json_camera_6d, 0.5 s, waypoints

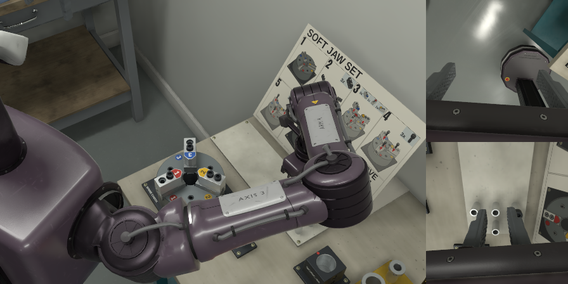R 205 100 1230, -2 63 77, 79 -46 40, 26. L -386 -317 1229, -1 63 78, 86 40 -31, 110. Base. Camera 1973, 1 -63 -78
{"right": {"position": [0.205, 0.100, 1.230], "rotation": [-0.609, -0.620, 0.495, 0.793, -0.462, 0.398], "gripper": 0.026}, "left": {"position": [-0.386, -0.317, 1.229], "rotation": [0.510, -0.663, 0.548, 0.860, 0.401, -0.315], "gripper": 0.110}, "base": [0.000, 0.000, 0.000]}

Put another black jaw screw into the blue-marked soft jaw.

{"right": {"position": [0.246, 0.111, 1.246], "rotation": [-0.537, -0.656, 0.530, 0.843, -0.411, 0.346], "gripper": 0.026}, "left": {"position": [-0.386, -0.317, 1.229], "rotation": [0.510, -0.663, 0.549, 0.860, 0.401, -0.315], "gripper": 0.110}, "base": [0.000, 0.000, 0.000]}
